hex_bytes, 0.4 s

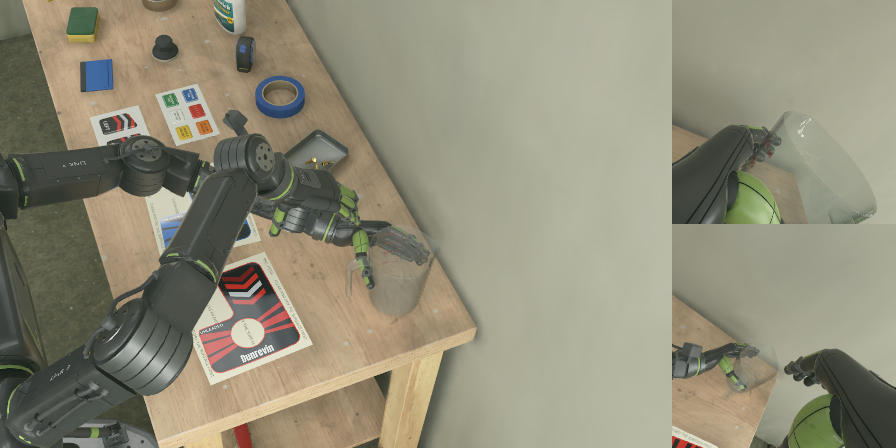R -2 1060 815, 0 100 0, 92 0 38, 96, tips 15 -12 123, 21 106 124, 4 106 125, -13 107 122, -28 104 102. L 159 1315 899, 53 22 -82, -84 1 -54, 96, tips 16 13 122, 22 -112 121, 5 -110 125, -12 -107 122, -28 -102 103. Camera 1399, 3 80 61, 100 -4 0

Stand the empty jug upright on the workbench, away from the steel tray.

8008008008008008000008008008008008008008008008008008008008008008008008008008008008000008338EE7E78046ED7AD7F67207E17F77707E0800800800
